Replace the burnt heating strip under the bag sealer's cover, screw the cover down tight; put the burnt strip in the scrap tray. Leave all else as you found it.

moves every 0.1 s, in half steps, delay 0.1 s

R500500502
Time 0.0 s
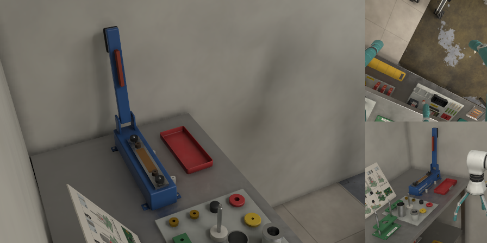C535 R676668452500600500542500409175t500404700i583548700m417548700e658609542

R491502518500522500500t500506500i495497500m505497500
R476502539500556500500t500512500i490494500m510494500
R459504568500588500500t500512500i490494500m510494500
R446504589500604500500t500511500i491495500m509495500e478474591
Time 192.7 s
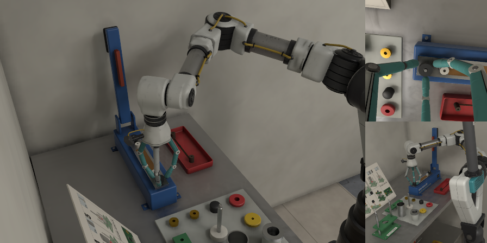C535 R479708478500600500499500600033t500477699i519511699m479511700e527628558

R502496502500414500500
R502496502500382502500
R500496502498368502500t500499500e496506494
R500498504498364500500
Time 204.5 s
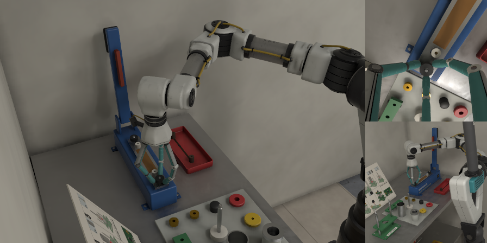C535 R479708478500600500591500541026t500482700i517510699m483510700e527635559

Rt500501500i496498500m500499500
Rt500503499i499499499m502499499
Rt500512496i487492495m514492495
Rt500521492i477487490m525486490
R502502502500524500500t500521492i476486490m525486490
R502502504500568500500
R502500504500608500500t500522492i473485488m528484488e496498492
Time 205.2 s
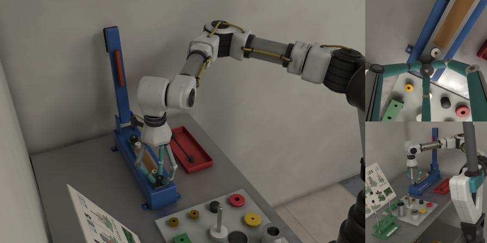C535 R479708478500600500594500535021t500485699i515508699m485510699e527635559

R502500502500632500500t500524490i469485485m530480485
R502500502500642500500t500527489i465485483m532477483e498492494
R502500502500644500500t500523491i468488486m527478486
R502500502500646500500t500518494i473492490m521481490e496490490
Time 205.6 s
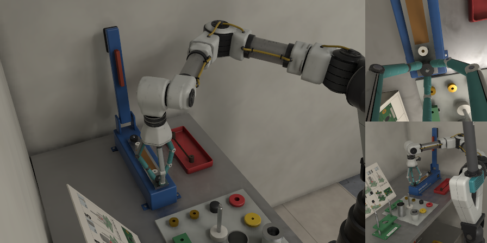C535 R479708478500600500593500463020t500486699i516506699m486511699e527634559

R502500502500646500500
R502500500500646500500t500521492i470490488m525479488
R500500500500644500500t500524491i467488486m528478486e496492490
R500500500500644500500t500527489i464487483m531476483
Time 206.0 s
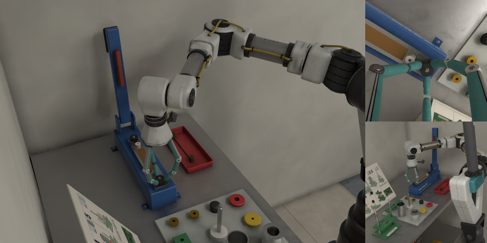C535 R480708478500600500536500407020t500485699i515507699m486510699e527633559

R500500500500646502500
R498500500500646502500e498494494
R498500500500646502500
R496500500498646500500i463488484e496490490
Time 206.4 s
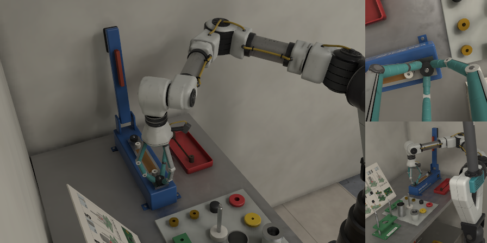C535 R480708478500600500456500410020t500485699i515506699m486510699e527633559

R496500502498646500500
R496500502498646500500
R496500504500646500500e496492490
R496502504500646500500
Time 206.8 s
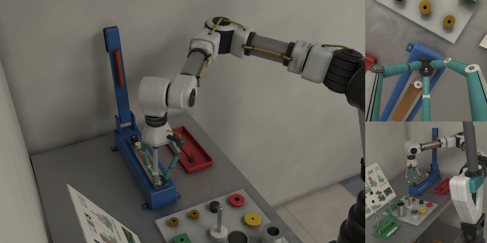C535 R480708478500600500404500471020t500485699i514507699m485509699e527632559

R496500504500646500500
R496500506500622502500i464489484m531476483e496492490
R498500506500578500500
R498500506
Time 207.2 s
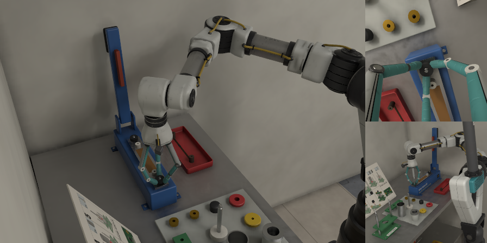C535 R480708478500600500411500545020t500485699i514506699m485509699e527631558

hold
Ri463491484m530474483
hold
R498500506500506502500i462493484m530473483
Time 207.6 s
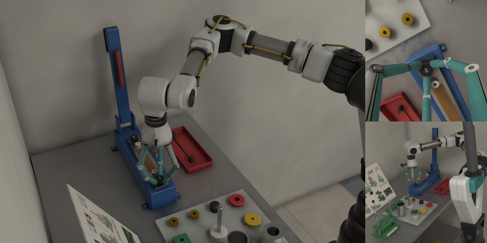C535 R480708478501600500415501553019t500485699i515506699m486510699e527630558

R498500506500536502500
R498500506500564500500
R498500506500560500500
R498500506500538500500t500526490i461494484m529471483
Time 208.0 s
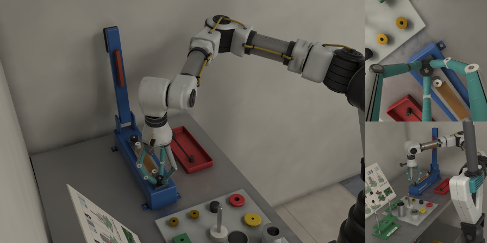C535 R480708477500600500428501570019t500485699i515505699m486511699e527630559

hold
Ri460497484m527468483
hold
hold
